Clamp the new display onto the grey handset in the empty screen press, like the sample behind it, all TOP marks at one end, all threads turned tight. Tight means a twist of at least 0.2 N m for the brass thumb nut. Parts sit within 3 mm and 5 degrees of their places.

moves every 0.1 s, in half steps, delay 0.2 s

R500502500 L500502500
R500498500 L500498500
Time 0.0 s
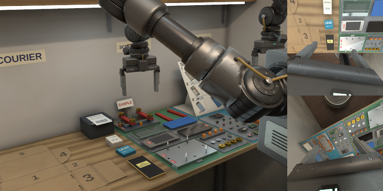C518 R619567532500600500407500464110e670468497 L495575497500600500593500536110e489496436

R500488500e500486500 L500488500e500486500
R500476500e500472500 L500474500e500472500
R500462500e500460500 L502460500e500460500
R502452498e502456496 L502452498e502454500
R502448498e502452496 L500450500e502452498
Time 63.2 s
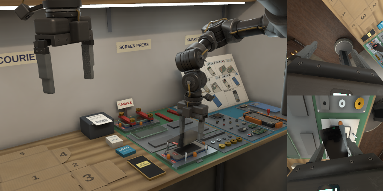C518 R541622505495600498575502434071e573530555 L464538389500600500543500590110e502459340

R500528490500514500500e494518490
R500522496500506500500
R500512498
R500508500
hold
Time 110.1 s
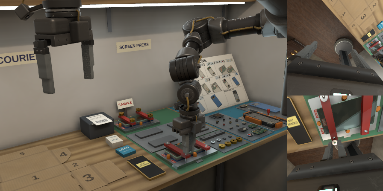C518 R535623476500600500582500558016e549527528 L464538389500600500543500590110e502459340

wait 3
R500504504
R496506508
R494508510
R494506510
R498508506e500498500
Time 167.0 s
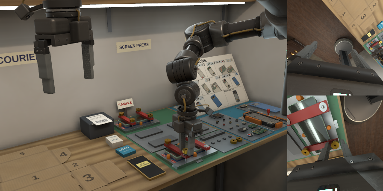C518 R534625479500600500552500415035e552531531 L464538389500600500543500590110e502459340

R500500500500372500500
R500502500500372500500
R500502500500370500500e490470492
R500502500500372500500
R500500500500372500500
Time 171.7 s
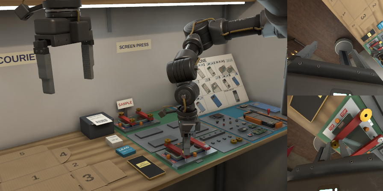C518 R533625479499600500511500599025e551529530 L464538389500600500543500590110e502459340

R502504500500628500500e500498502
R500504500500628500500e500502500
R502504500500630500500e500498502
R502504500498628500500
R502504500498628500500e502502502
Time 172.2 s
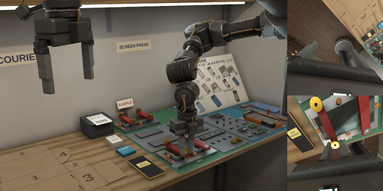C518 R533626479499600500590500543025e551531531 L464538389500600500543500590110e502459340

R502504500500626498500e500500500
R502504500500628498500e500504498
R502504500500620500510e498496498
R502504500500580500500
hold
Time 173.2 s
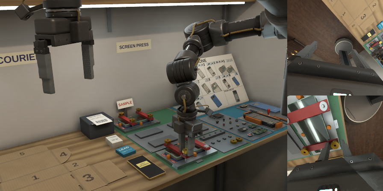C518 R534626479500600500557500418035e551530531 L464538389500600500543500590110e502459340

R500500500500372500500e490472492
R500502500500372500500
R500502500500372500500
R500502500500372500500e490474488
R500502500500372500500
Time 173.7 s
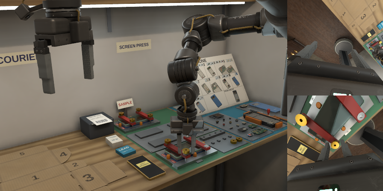C518 R534626479500600500600500508035e549524529 L464538389500600500543500590110e502459340

R500502500500372500500
R500502500500372500500
R500502500500372500500e496490494
R500502500500374500500
R500502502500372500500e502506502
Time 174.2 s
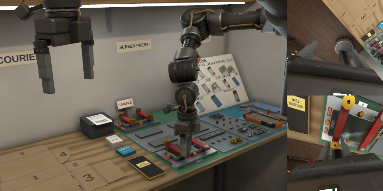C518 R534626479500600500535500594035e547518526 L464538389500600500543500590110e502459340

R500500500500370500500
R502502500500372500500e504508506
R500502500500372500500
R500504502500372500500e502502504
R500502500498372500500
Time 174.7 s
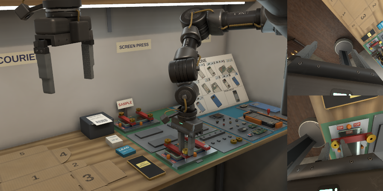C518 R534626479500600500432500573035e546518525 L464538389500600500543500590110e502459340

R500502500500372500500e502502504
R500502500500372500500e502502504
R502504500500372500500
R500502500500380500485
R500500500500422500500
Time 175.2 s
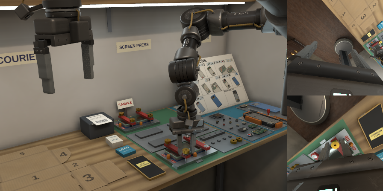C518 R534626479500600500402500481035e547518526 L464538389500600500543500590110e502459340

R500502500500466500500
R502502500
hold
R502502500500502500493
R502502500500502500504
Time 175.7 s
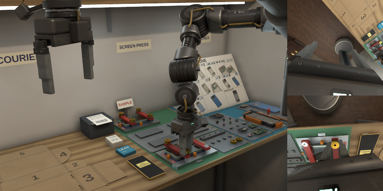C518 R533626479499600500429499430025e546516524 L464538389500600500543500590110e502459340

hold
hold
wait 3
R502502500500548500500
R502502500500598500500
R502502500498626500500
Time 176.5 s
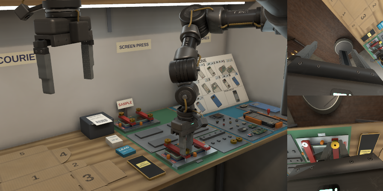C518 R533626479499600500426500432025e546516524 L464538389500600500543500590110e502459340

R502502500498628500500
R502502500500628500500e510522514
R502502500500628500500
R500502500500630500500
R500502500500630500500
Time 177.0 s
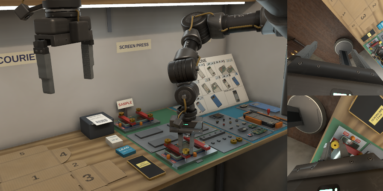C518 R533626479499600500405500532025e548522528 L464538389500600500543500590110e502459340

R500502500500630500500
R500502500500630500500e508520508
R500502500500628500500
R500502500500628500500
R500502500500628500500e506514504
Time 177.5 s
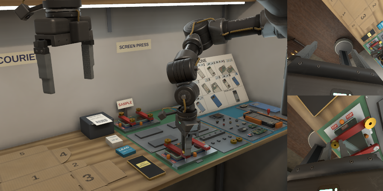C518 R533626479500600500478500598025e550528530 L464538389500600500543500590110e502459340

R500502500500628500500e500500500
R502502500500628500500
R502502500500628500500e500496502
R502502500500630500500e500496502
R502504500500628500500e500500500
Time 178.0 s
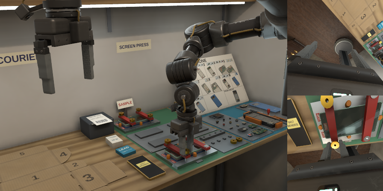C518 R533626479500600500584500554025e552532531 L464538389500600500543500590110e502459340

R502504500500628500500e500500500
R502504500500630500500
R502504500500628500500e502504502
R502504500498620500510e500496502
R502504500500576500500
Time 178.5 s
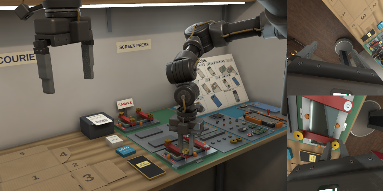C518 R533626479500600500590500457025e552531531 L464538389500600500543500590110e502459340

R502502500500532500500
hold
R500502500500492500500
R500502500500450500500
R500502500500404500500
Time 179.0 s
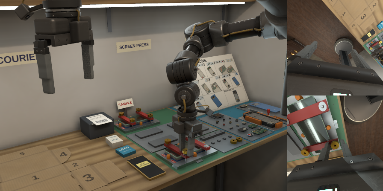C518 R534626479500600500552500415035e552531531 L464538389500600500543500590110e502459340

R500502500500378500500e490472494
R500502500500372500500
R500502500500372500500
R500502500500370500500e490474490
R500502500500374500500
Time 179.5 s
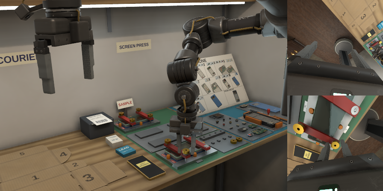C518 R534626479500600500599500487035e550527530 L464538389500600500543500590110e502459340

R500502500500372500500
R500502500500372500500e489472484
R500502500500372500500
R500500500500370500500e496490494
R500502500500370500500
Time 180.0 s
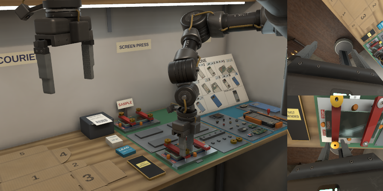C518 R534626479500600500556500583035e547521526 L464538389500600500543500590110e502459340

R500502502500372500500e502500504
R500502500500372500500
R500502500498372500500e502498504
R500502500498372500500e502504502
R500502502500372500500
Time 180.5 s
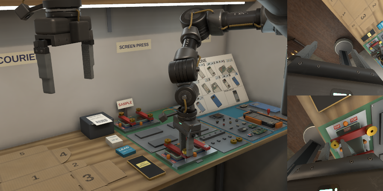C518 R533626479500600500449500586035e546518525 L464538389500600500543500590110e502459340

R500502500500374502500e502506502
R500502500500372500500
R502504500500372500500e502504504
R500502500500372500500
R502502500500380500485
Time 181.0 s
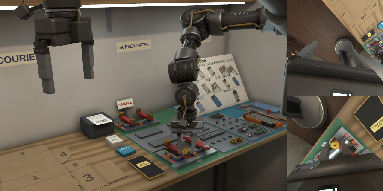C518 R533626479500600500400500491035e547518526 L464538389500600500543500590110e502459340

R500500500500422500500
R502502500500468500500
hold
hold
hold
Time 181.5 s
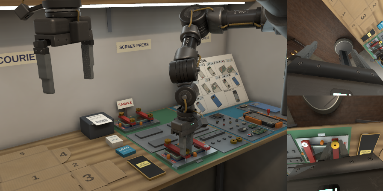C518 R533626479500600500429499430025e546516524 L464538389500600500543500590110e502459340

R500502500500500500493
R500502500500500500504
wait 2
R500502500500546500500
R500502500500594500500
R502502500500620500500
R502502500500620500500
R502502500500620500500
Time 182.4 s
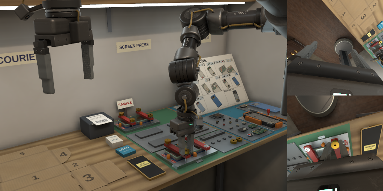C518 R533626479500600500416500446025e546518525 L464538389500600500543500590110e502459340

R502502500500620500500
R502504500500620500500
R502504500500620500500
R502504500500620500500
R502504500500620500500
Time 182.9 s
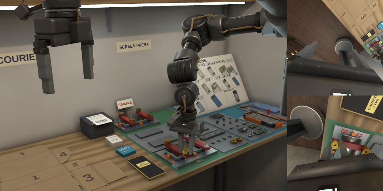C518 R533626479500600500411500546025e549525529 L464538389500600500543500590110e502459340

R502504500500618500500e508520506
R502504500500620500500
R502504500500622500500e504508504
R502504500500622500500e500500500
R502504500500620500500
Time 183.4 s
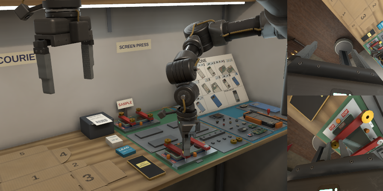C518 R533626479500600500506500600025e551531531 L464538389500600500543500590110e502459340

R502504500500620500500e500500500
R502504500500620500500e498498498
R502504500500620500500
R502504500500622500500e500502500
R502504500500620500500e500498500
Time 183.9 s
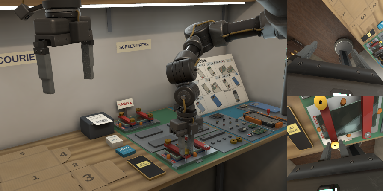C518 R533626479500600500590500544025e551531531 L464538389500600500543500590110e502459340

R502504500500620500500
R502504500500620500500e500500500
R502504500498620500500e498496498
R502504500498620500500
R502504500500620500500e502504502
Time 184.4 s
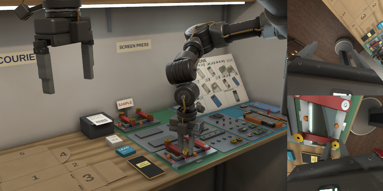C518 R533626479500600500582500443025e552532531 L464538389500600500543500590110e502459340

R502504500500614498500e498500498
R502504500500574498500
hold
hold
hold
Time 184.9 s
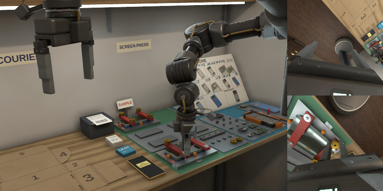C518 R533626479500600500503500400025e552532531 L464538389500600500543500590110e502459340

R502504500500500500510
hold
hold
hold
R500496500
R504484502
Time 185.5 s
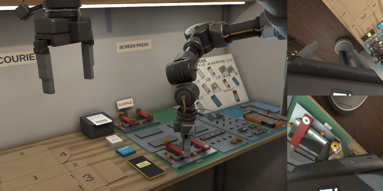C518 R534626479500600500500500400035e552532531 L464538389500600500543500590110e502459340

R518480513500490500500
R539484529500474500503
R555492540500450500500
R557496540500426500500e528486545
R549500534500410500500e523484535
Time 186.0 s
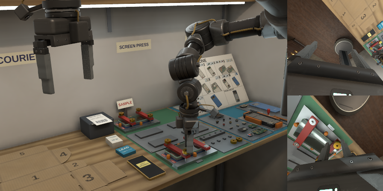C518 R537623482500600500508500400035e553530535 L464538389500600500543500590110e502459340

R543502530500404500500e521484531
R539504527500400500500e521488529
R539504525500398500500
R539502527500400500500
R539500529500398500500
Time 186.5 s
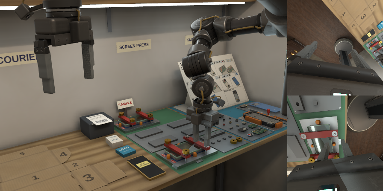C518 R550622490499600500575500433038e560526544 L464538389500600500543500590110e502459340

R539502529500398500500
R539504527500398500500e525492525
R539504525500398500500
R537504525502398500500
R539506527500398500500
